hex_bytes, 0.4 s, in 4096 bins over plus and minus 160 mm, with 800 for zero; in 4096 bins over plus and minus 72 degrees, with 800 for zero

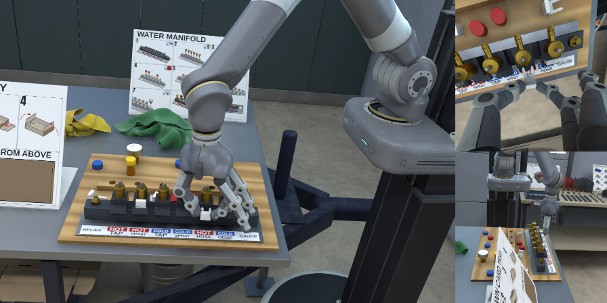R 15 612 803, 8 100 -1, 97 -8 -22, 19, tips 0 -23 175, 30 98 175, 0 19 178, -30 98 175. Camera 707, 5 49 87, 99 -10 0

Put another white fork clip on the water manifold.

8657C58177FA7FC807F98800800800800800800800800800800800800
